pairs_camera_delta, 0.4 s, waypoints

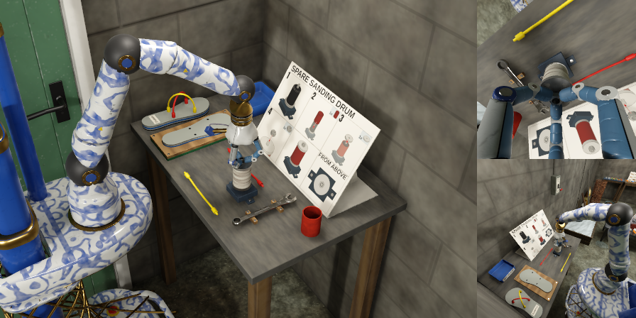R 10 8 1749, 1 77 64, 49 -56 67, 12, tips 0 -14 132, 12 7 131, -12 7 132. Base. Camera 1248, 0 -77 -64

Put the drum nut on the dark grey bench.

position x=+0 y=-1 z=-1 rotation rx=-0.4 ry=-34.8 rz=-29.1 grip=-12 thumb thumb_x=+0 thumb_y=+6 thumb_z=-4 index index_x=-8 index_y=-5 index_z=-6 middle middle_x=+10 middle_y=-6 middle_z=-7 | base forward=+0 left=+0 turn_left=+0.0
